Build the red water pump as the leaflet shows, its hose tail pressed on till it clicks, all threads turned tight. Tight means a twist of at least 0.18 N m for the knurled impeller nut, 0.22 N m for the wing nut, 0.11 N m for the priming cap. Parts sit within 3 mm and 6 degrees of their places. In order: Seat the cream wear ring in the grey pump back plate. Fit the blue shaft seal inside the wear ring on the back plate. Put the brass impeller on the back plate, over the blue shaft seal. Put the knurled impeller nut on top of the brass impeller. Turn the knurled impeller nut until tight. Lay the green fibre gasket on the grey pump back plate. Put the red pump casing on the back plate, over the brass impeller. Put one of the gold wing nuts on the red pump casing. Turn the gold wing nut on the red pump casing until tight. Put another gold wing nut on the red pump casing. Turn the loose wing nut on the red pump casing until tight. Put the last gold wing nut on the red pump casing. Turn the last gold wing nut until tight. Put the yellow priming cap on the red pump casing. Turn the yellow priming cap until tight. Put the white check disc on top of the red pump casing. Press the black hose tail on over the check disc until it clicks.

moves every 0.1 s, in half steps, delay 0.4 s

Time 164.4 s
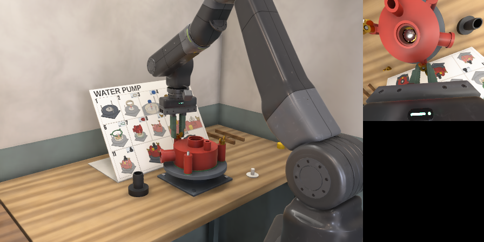C516 R501595520500600500405500468016e533482451

R500498497500614500500
R500498497500614500500
R500498497500614500500
R500498497500614500500
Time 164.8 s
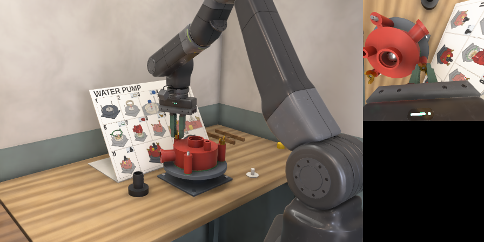C516 R501595520500600500414500550016e533482451

R500498497500614500500
R500498497500614500500
R500498497500614500500
R500498497500588500500
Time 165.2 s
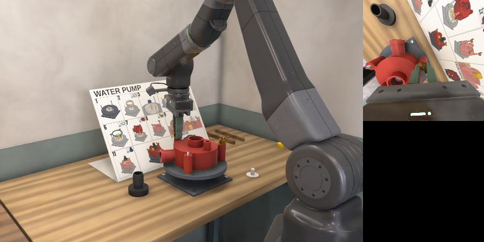C516 R501595520500600500480500598016e533482451

R500498497500544500500
hold
hold
R500498497500500500531
